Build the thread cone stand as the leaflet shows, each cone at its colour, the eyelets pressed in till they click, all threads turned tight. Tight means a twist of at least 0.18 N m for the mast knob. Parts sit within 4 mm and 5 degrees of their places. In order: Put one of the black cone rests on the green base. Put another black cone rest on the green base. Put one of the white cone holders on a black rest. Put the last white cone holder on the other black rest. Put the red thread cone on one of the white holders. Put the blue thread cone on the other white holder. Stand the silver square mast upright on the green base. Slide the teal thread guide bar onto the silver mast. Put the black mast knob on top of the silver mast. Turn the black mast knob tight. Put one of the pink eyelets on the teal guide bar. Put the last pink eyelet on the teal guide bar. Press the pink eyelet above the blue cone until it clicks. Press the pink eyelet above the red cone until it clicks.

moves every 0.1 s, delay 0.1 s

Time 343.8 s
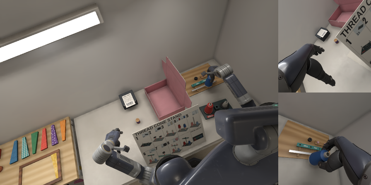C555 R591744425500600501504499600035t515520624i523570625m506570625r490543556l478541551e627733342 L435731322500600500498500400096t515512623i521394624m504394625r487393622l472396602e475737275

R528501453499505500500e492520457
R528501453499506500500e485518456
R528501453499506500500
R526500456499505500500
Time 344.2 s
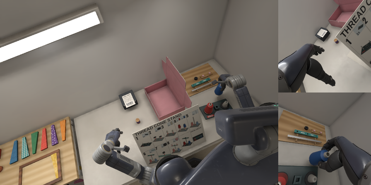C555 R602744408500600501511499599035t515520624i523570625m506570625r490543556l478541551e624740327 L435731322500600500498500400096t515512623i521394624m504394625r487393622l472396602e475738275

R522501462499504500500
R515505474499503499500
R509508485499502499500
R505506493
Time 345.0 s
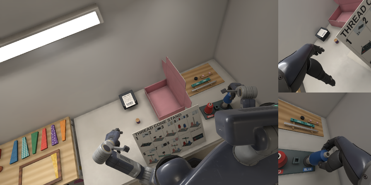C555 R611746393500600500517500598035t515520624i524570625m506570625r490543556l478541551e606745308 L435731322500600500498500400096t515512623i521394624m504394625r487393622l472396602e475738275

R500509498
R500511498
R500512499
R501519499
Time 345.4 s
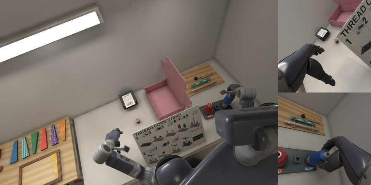C555 R611750393500600499517501598035t515520624i524570625m506570625r490543556l478541551e603745306 L435731322500600500498500400096t515512623i521394624m504394625r487393622l472396602e475738275

R501525499
R500525499
R501521499t500512498i500495499m500494498
R501511499t500504500i500498500m500498500
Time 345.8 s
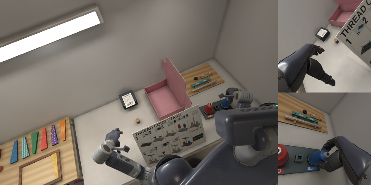C555 R611760393500600499518501598035t515520624i524570625m506570625r490543556l478541551e593744301 L435731321500600500498500400096t515512623i521394624m504394625r487393622l472396602e475738275

Rt500499500i500501500m500501500
Rt500498500i499502500m500502500
R501500499500500501500t500497500i499503500m500503500
Rt500496500i500504500m500504500
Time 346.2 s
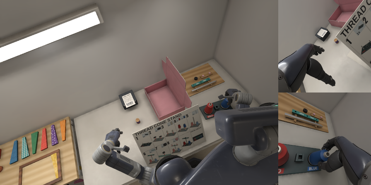C555 R611762393500600500517500598039t515519624i524573625m506572626r490543556l478541551e590743300 L435731321500600500498500400096t515512623i521394624m504394625r487393622l472396602e475738275

Rt500494500i500508500m500509500r500498504l500500503
Rt500496500i500506500m500507500r500499504l500499503
Rr500498507l501498506
Rl500499504
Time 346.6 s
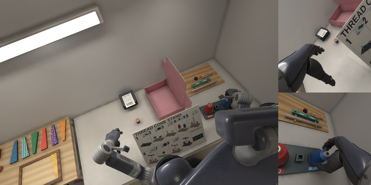C555 R611762393500600500518501598052t515513625i523580626m507580626r490541559l478540553e590743300 L435731321500600500498500400096t515512623i521394624m504394625r487393622l472396602e475738275

Rr500500504l500500503
Rr500500502l500500502
Rr500500502
Rl501500502
Rr500500501
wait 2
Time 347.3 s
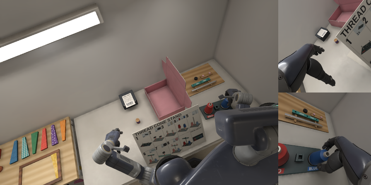C555 R611762393500600500517501598052t515513624i523580626m507580626r490541566l479540559e590743300 L435731321500600500498500400096t515512623i521394624m504394625r487393622l472396602e475738275

R501493499
R501485499
R500477499
R501473499
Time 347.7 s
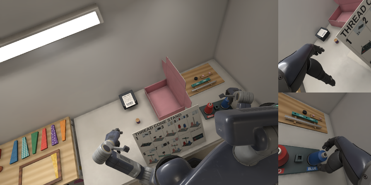C555 R611757393500600500518500598052t515513624i523580626m507580626r490541566l479540559e593744301 L435731321500600500498500400096t515512623i521394624m504394625r487393622l472396602e475738275

R501476500
R501482500
R501490499
hold
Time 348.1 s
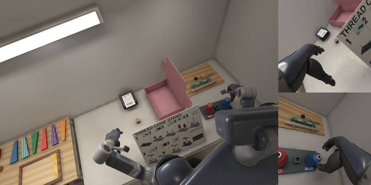C555 R611748393500600500518500598052t515513624i523580626m507581626r490541566l479540559e603745307 L435731322500600500498500400096t515512623i521394624m504394625r487393622l472396602e475738275

hold
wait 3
R501500500
hold
hold
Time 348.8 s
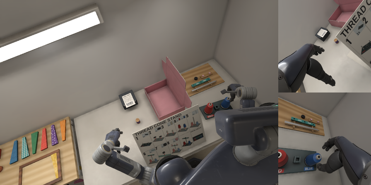C555 R611748393500600499517501598052t515513624i523580626m507581626r490541566l479540559e604745307 L435731321500600500498500400096t515512623i521394624m504394625r487393622l472396602e475738275

hold
Ri500502500m500499499
Rt500494501i499508501m499489495
Rt500485501i496517501m498473480
Rt500479499i494521499m499467462
Rt500482498i493516497m501477458
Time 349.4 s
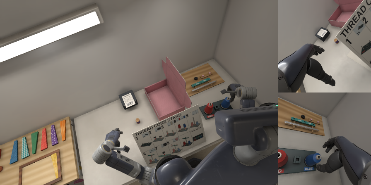C555 R611748393500600500517501598059t515502626i521594627m505560612r490541566l479540559e604745307 L435731321500600500498500400096t515512623i521394624m504394625r487393622l472396602e475738275

Rm501490471
Rt500495499
Rm500500495
hold
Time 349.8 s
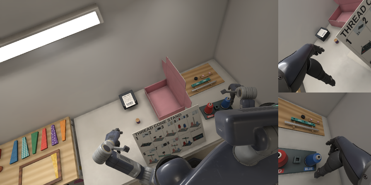C555 R611748393500600500517501598071t515488623i515605624m506543576r490541566l479540559e604745307 L435731321500600500498500400096t515512623i521394624m504394625r487393622l472396602e475738275

R500498502t500509502i500492502
R500494506500498500500t500514502i500489502
R499496515501495500500t500514501i500488501e529498514
R498504528501492500500i500489500e533496518
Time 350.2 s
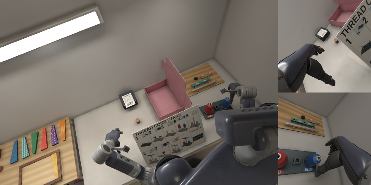C555 R611747394500600500516501599062t515494624i515598626m506544574r490541566l479540559e607745309 L435731321500600500498500400096t515512623i521394624m504394625r487393622l472396602e475738275

R497512538501489500500i500490500e533493521
R496515544502487500500i500490499e532491524
R496516545502486500500t500502498i500490500
R495515546503486501500t500509500i500489500
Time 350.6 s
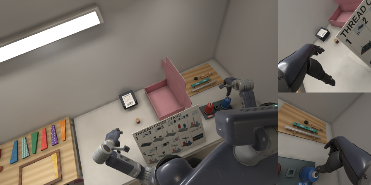C555 R609752412500600501498499600044t515504625i515582625m506544574r490541566l479540559e625740322 L435732322500600500498500400096t515512623i521394624m504394625r487393622l472396602e475738275

R495515546503486501500t500511500i500488500
R495516546503486500500t500511500i500495500
R495515545503487500500t500509500i500494500
R495514542503488501500t500510500
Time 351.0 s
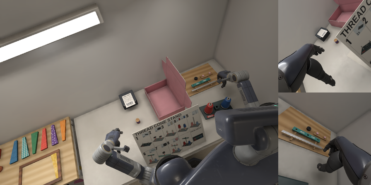C555 R606758430499600503480497598028t515514625i515572626m506544574r490541566l479540559e631735333 L435731322500600500498500400096t515512623i521394624m504394625r487393622l472396602e475738275

R496512534502490501500t500500499i500497500e508483527
R498510522502493500500t500505499i500492499m500500499r500500499l500500499
R499507511502496500500t500502500i500499500m500500501r500500501l500499500
R499503504t500506500i500495499m501500500r500499500
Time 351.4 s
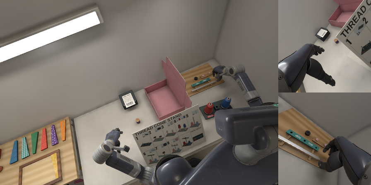C555 R604764445498600505465495594018t515522624i516566625m506544573r490541565l479540559e634728345 L435731322500600500498500400096t515512623i521394624m504394625r487393622l472396602e475738275

Rt500502500i499503500m500500501r500500501
Rt500502500
hold
Ri500501500
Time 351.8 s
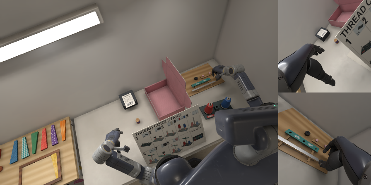C555 R604765446498600506465494593015t515525624i515567625m506544574r490540566l479539559e634728345 L435731322500600500498500400096t515512623i521394624m504394625r487393622l472396602e475738275

hold
R500499498
hold
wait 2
Re505496502
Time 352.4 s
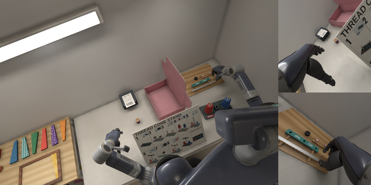C555 R604765446498600506465494593015t515526624i515567625m506544574r490540566l479539559e634728345 L435731322500600500498500400096t515512623i521394624m504394625r487393622l472396602e475738275

Re515489503
R500499499e521484504
Re522482505
Re521480506
